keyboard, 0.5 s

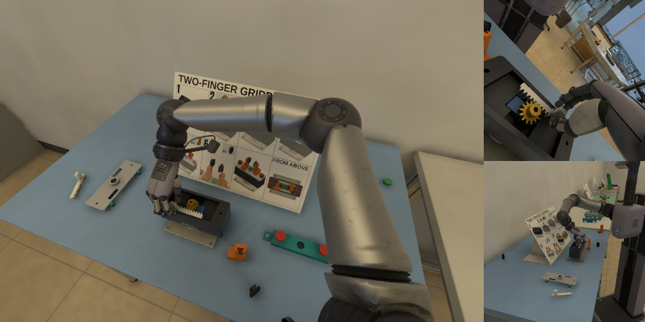R -157 436 248, 1 100 -6, -35 -5 -93, 17, tips 12 24 105, 20 54 106, 5 54 105, -9 34 54. Base. Head -20 49. Camera 538, 0 75 66, 100 0 0

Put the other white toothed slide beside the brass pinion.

> a1 r31 i3 j1 ring 0 0 1
